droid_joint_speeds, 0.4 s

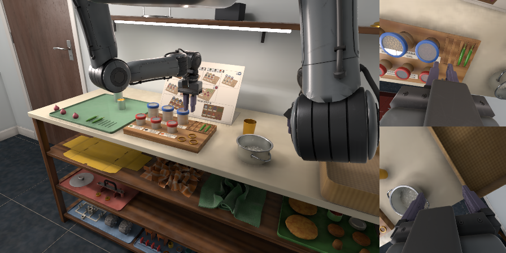R joints -29 13 14 124 -43 -74 64, 315 -337 958, 32 -13 -94, -39 -92 0, 94. L joints 2 0 -17 93 3 -95 15, 432 133 916, 1 0 -100, 3 -100 0, 22. Torso joints 617. Base. Camera -441 -271 1289, 82 38 -43, 43 -90 3

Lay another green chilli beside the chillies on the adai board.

[0.00, 0.00, 0.00, 0.00, 0.00, 0.00, 0.00, 0.00, -0.32, 0.00, 0.68, 0.34, -0.15, -0.03, -0.53, 0.77, 0.000, 0.000, 0.000, 0.000]
